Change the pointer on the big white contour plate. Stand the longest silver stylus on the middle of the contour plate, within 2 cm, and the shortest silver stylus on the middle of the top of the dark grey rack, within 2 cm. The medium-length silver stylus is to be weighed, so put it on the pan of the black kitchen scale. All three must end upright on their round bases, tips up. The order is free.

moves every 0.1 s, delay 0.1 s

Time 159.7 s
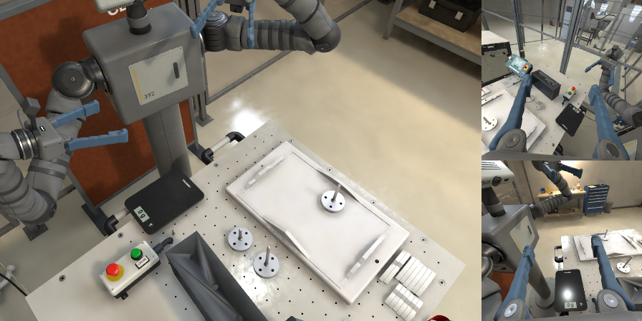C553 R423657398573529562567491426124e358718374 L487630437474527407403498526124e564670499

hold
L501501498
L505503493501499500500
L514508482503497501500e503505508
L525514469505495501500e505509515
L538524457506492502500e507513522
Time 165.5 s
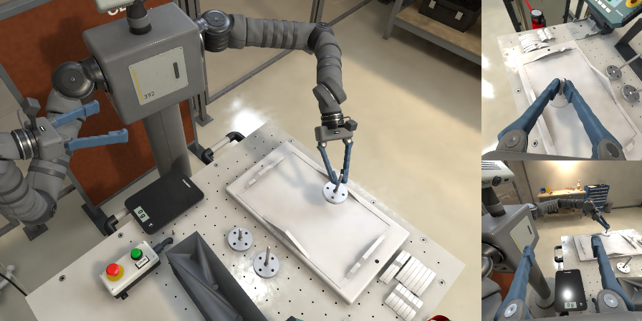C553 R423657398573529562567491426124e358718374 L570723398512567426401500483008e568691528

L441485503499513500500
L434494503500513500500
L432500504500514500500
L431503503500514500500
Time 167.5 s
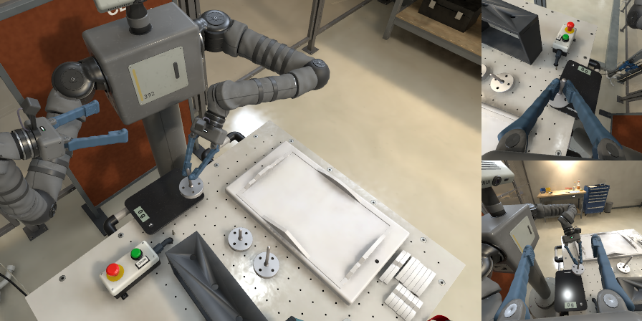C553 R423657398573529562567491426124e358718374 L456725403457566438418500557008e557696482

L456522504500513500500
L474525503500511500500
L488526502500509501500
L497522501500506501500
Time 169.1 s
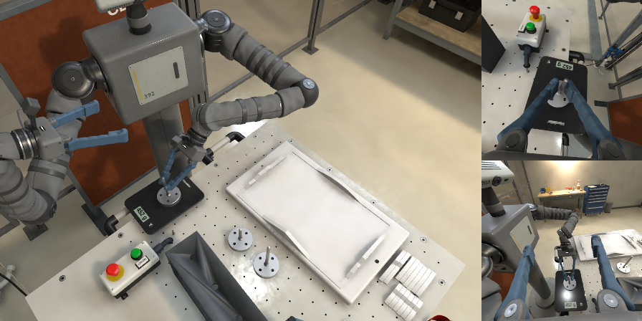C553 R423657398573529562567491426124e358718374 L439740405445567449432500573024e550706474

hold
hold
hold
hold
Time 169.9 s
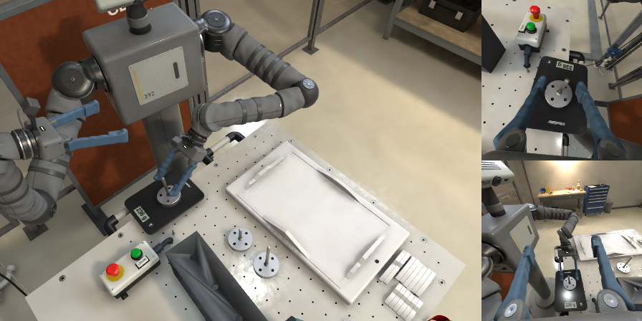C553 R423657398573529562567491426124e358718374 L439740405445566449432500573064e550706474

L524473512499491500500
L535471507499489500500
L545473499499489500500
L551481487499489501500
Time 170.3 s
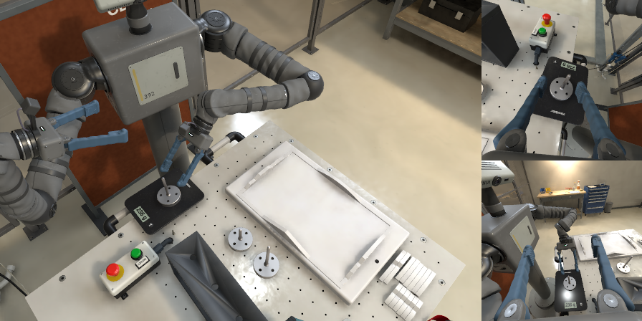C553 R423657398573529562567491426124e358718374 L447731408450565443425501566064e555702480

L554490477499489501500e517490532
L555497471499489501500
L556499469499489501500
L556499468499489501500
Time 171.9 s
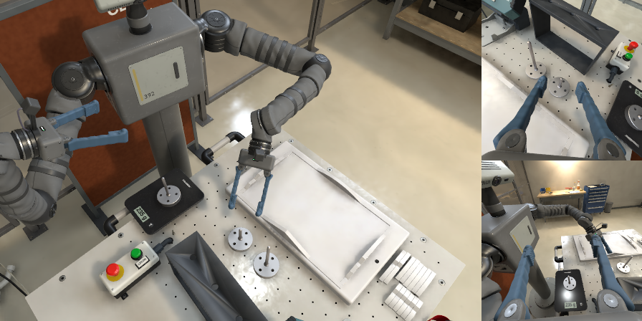C553 R423657398573529562567491426124e358718374 L501731378477562425404500529064e562700496

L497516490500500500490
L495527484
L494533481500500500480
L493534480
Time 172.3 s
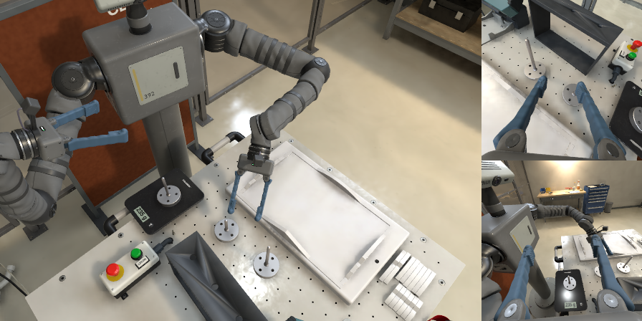C553 R423657398573529562567491426124e358718374 L501736375477562425404500529064e561703494

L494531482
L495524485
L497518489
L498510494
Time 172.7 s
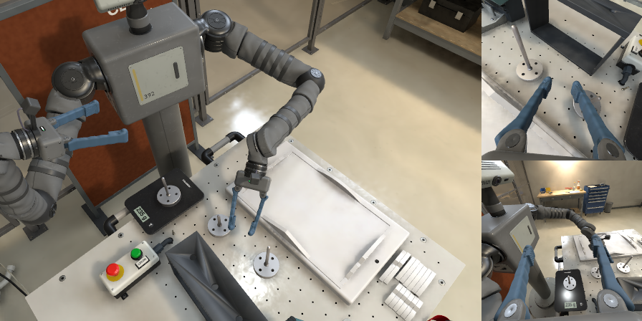C553 R423657398573529562567491426124e358718374 L498747369477562425404500530044e557709489

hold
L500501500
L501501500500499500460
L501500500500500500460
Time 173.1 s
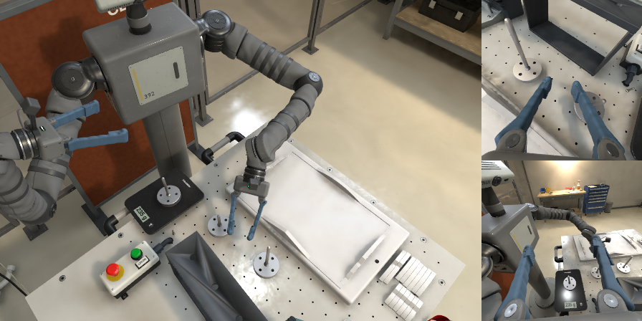C553 R423657398573529562567491426124e358718374 L498749367477562425404500529044e556711488

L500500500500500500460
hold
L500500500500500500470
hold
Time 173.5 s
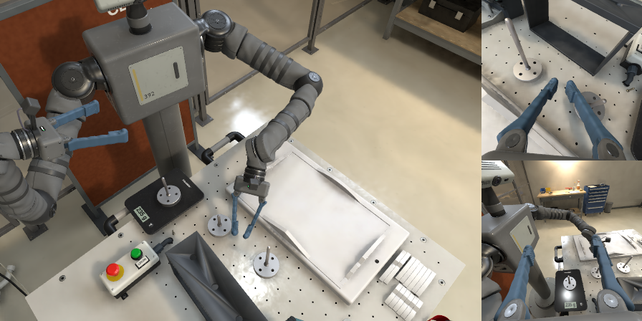C553 R423657398573529562567491426124e358718374 L498749367477562425404500529003e556711488

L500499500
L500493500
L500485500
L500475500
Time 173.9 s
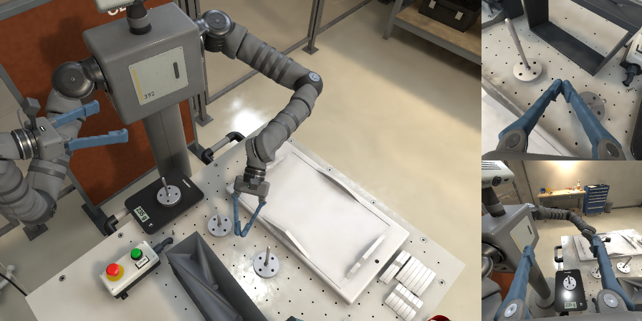C553 R423657398573529562567491426124e358718374 L498749367477562425404500529000e556711488

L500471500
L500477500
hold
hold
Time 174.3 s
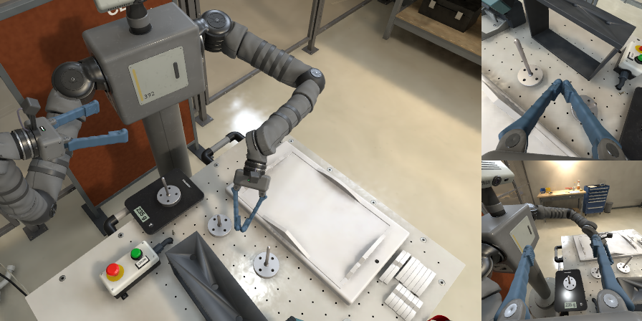C553 R423657398573529562567491426124e358718374 L498740367477562425404500529000e557706487

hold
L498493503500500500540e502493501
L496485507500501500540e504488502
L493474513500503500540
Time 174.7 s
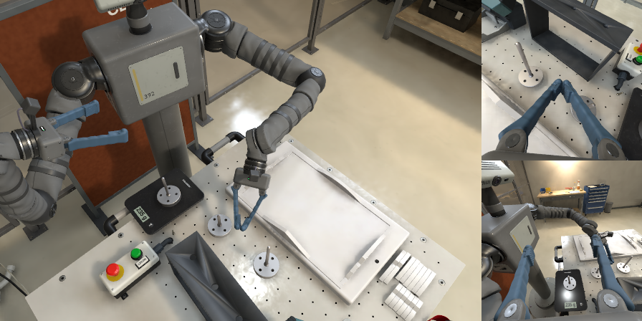C553 R423657398573529562567491426124e358718374 L498739368477562425404500529000e557705487

L489467519500504500540
L484466529500504500540
L479471538501504500530
L478488541501504500500
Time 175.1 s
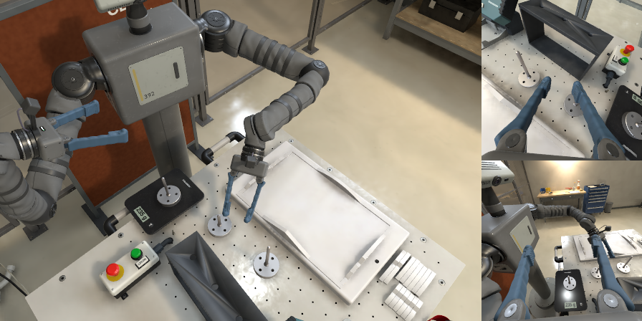C553 R423657398573529562567491426124e358718374 L494729374475562426405500533048e560699489

L480506537501504500500
L485518528501504500500
L489520519
L494513510500502501500
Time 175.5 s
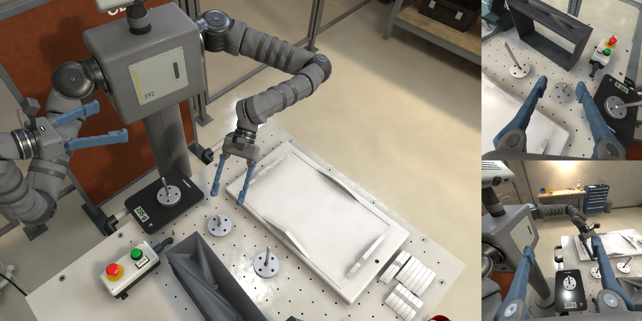C553 R423657398573529562567491426124e358718374 L487728387472562427407500537064e562699495

L497507505
L500502501500501500500
hold
L500500500
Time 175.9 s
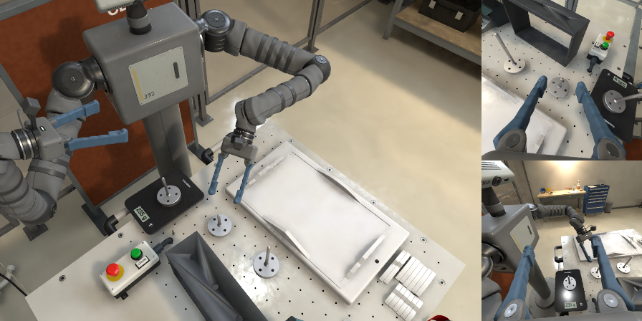C553 R423657398573529562567491426124e358718374 L486731389470562428408500538064e562702497

L499501500
L498508496
L496516492500500500490
L494526487e493513490
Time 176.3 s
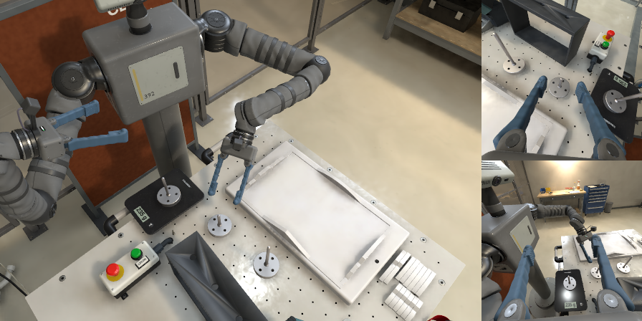C553 R423657398573529562567491426124e358718374 L486733389470562428408500539064e562702497

L492532484500500500480e491517487
L492534482e490519486
L492532484e489519488
L494524487
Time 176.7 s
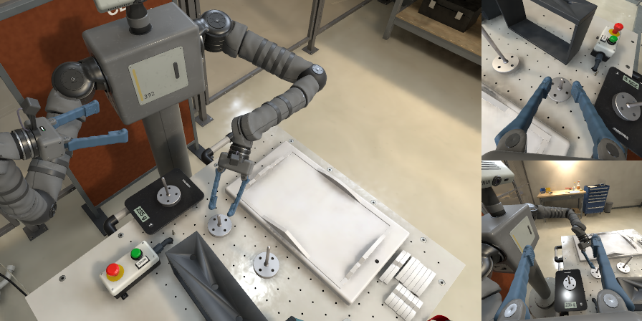C553 R423657398573529562567491426124e358718374 L483743383470563428408500539044e559707493

L496517491
L498510494
hold
hold
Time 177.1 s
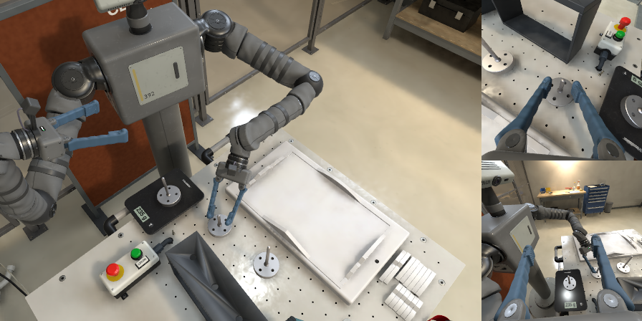C553 R423657398573529562567491426124e358718374 L482749380470562428408500539044e556711490

L500500500500500500460
L500500500500500500460
L500500500500500500460
hold
L500500500500500500469
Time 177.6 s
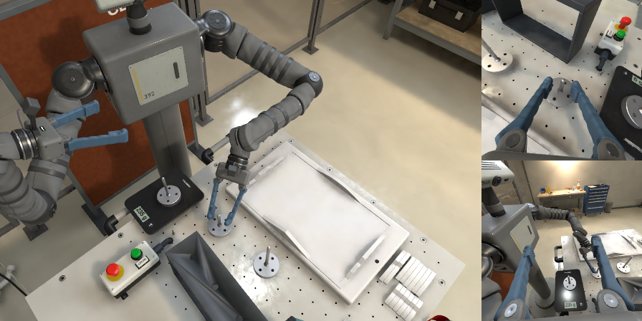C553 R423657398573529562567491426124e358718374 L482749380470562428408500539031e556712490

hold
L500498500
L500492500
L500484500
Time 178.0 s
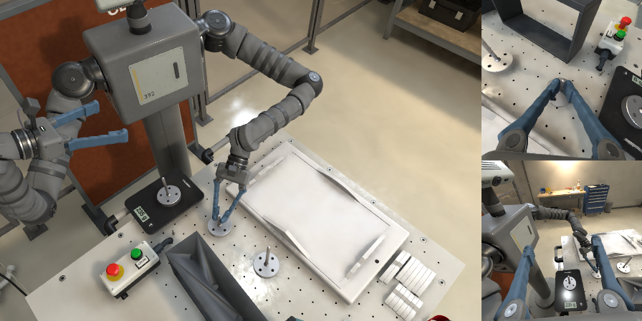C553 R423657398573529562567491426124e358718374 L482749380470562428408500539008e556712490

L500475500
L500470500
L500476500
hold
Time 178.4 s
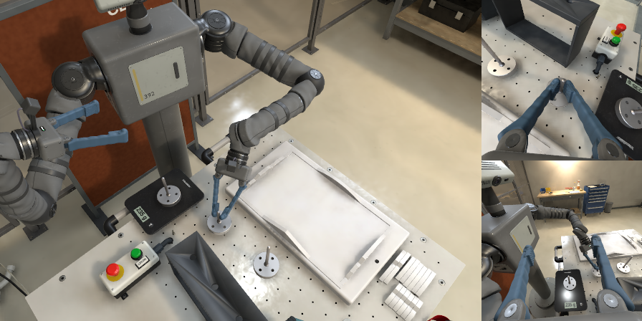C553 R423657398573529562567491426124e358718374 L482743380470563428408500539008e557708489

hold
hold
L500491500500499500500
L500482500500498500500
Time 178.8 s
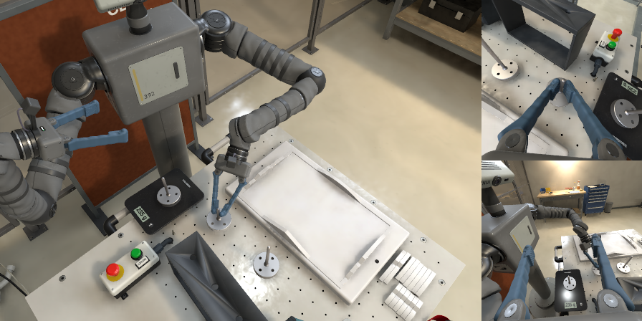C553 R423657398573529562567491426124e358718374 L482739380470563428408500539008e557706488

L500468499500497500500
L500459497500496500500
L500448493500496500500e500467485
L500442488500496500500e498462481
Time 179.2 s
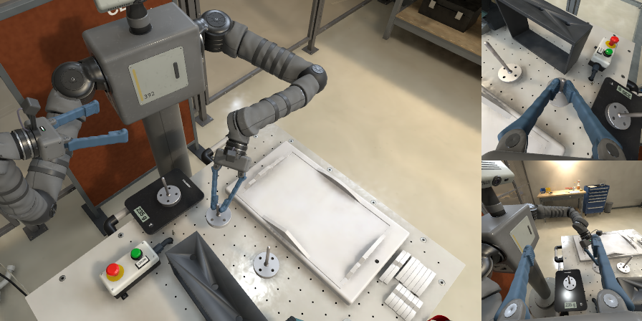C553 R423657398573529562567491426124e358718374 L482731379472563427407500536008e558702486

L501441479500495500500e494461476
L501445469500495500500e488465472
L501458457499495500500e482473467
L501471446499495500500
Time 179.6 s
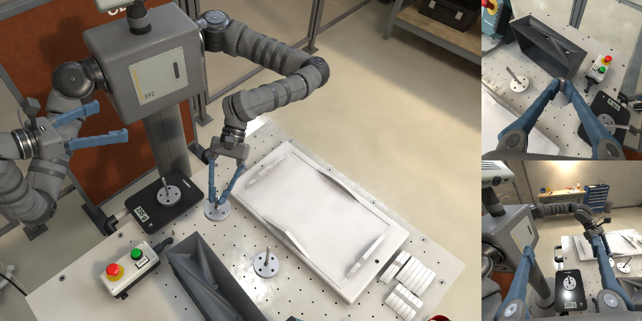C553 R423657398573529562567491426124e358718374 L482711373476563426405500531008e556689478

L501482440499495500500
L502487437499495500500
L502490436499495500500
L502490435499495500500
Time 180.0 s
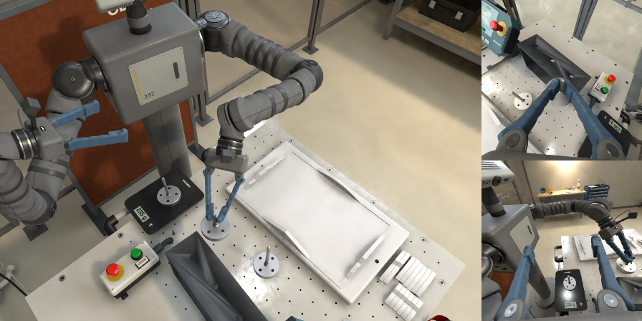C553 R423657398573529562567491426124e358718374 L482703354480563425403500526008e547683465

L501492435499495500500
L501495437499495500500
L502505447498495499500
L502515460498495499500
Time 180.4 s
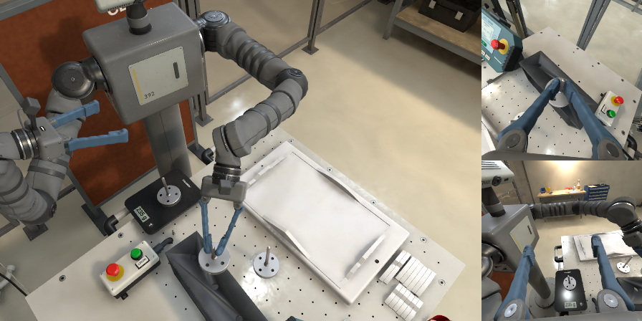C553 R423657398573529562567491426124e358718374 L483700331484563424402499520008e533680451

L502523477498495499500
L501525490499496500500
L501523497
L501519500
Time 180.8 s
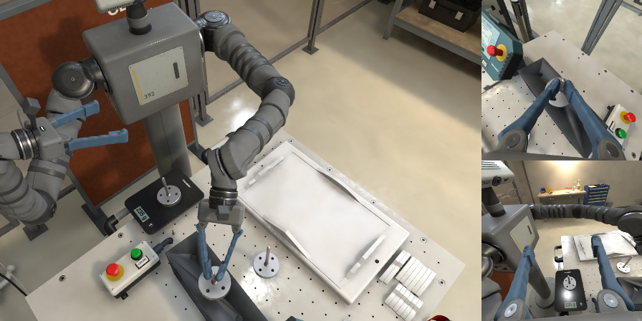C553 R423657398573529562567491426124e358718374 L483706321488562423401500515008e525682445

L501512500
L500508501
hold
hold
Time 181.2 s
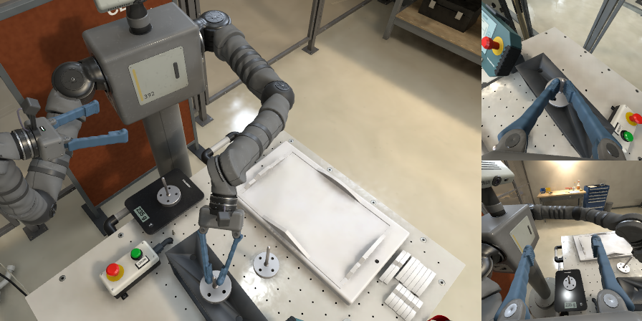C553 R423657398573529562567491426124e358718374 L483711320489562423401500514008e525686446

L500500500
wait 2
L500501500500500500540
L500501500500500500540
L500501500500500500540
L500501500500500500540
L500501500500500500540
L500500500500500500540
